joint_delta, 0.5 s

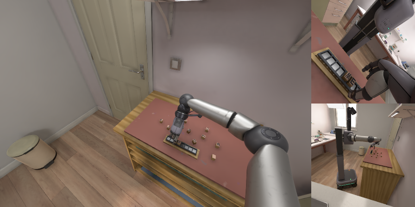R joints 97 39 76 80 -49 -94 -113, 461 -111 937, 3 2 -100, -87 49 -2, 39, tips 13 4 104, 13 75 106, 5 37 62, -8 34 55. Torso joints 761. Base. Head 0 40. Camera 136 -2 1443, 76 0 -64, 0 -100 0

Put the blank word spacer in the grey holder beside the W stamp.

R517597481567483474465499t500500500i499500500m500500499r500500500 E500500
